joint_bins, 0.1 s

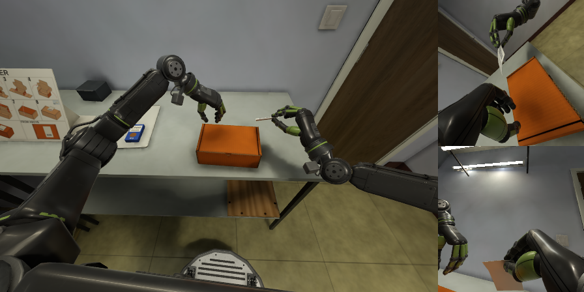R joints 76 64 -103 118 110 42 -14, 526 -137 1024, 65 68 -34, 51 -5 86, 0, tips 15 39 124, 20 51 125, 4 52 126, -12 56 121, -27 50 109. L joints 70 27 -51 79 83 -80 -39, 565 82 967, 12 1 -99, -18 98 -1, 24, tips 15 -27 124, 21 -66 126, 4 -66 125, -13 -67 121, -28 -69 109. Torso joints 382. Base. Head 6 49. Camera 101 7 1348, 66 7 -75, 10 -99 0

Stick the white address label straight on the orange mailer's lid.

126 116 128 122 125 131 132 0 128 128 128 128 128 128 128 128 128 128 128 128 128 128 128 129 127 128 127 128 128 128 65 128 128 128 128 128 128 128 128 128 128 128 128 128 128 128 127 128 128 128 128 128
